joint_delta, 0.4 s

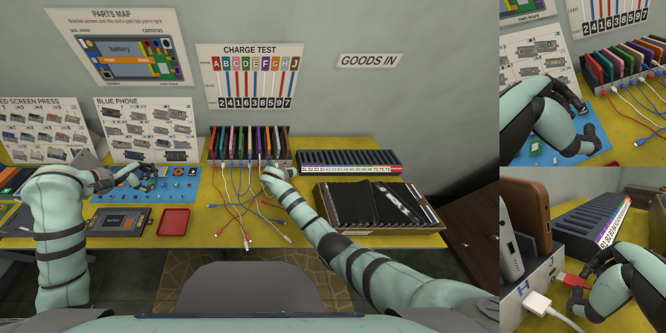R joints 29 2 -25 69 -9 -96 165, 562 -171 819, 63 3 -78, 7 -100 2, 5, tips 15 26 91, 16 50 92, 5 38 52. L joints 2 26 23 130 94 -108 61, 378 286 1012, 3 -57 -82, -100 -4 0, 14, tips 14 -21 91, 14 -58 91, 6 -37 62. Torso joints 319. Base. Head 0 49. Camera 98 1 1442, 62 0 -79, 0 -100 0

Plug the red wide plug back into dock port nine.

R506512488488489532507495t501510496i501490494m500500500 L500500500500500500500501t500500500i500500500m500500500 B500500500
